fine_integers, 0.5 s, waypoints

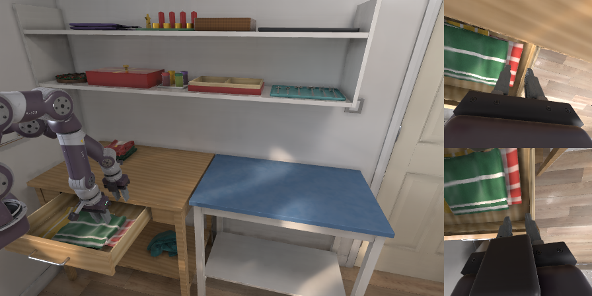R 366 -153 865, 23 8 -97, 27 -96 -1, 31. L 508 -116 864, 17 2 -98, 27 -96 2, 31. Base. Camera -150 -886 1537, 83 36 -42, 40 -92 1
36566,-15295,86530,-30446,-4233,-3783,3076,50757,-11562,86395,-30990,-4373,-2734,3137,0,0,0

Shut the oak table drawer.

36646,-15478,86530,-30426,-4235,-3795,3075,50837,-11745,86395,-30969,-4372,-2735,3138,-3871,-13244,1058
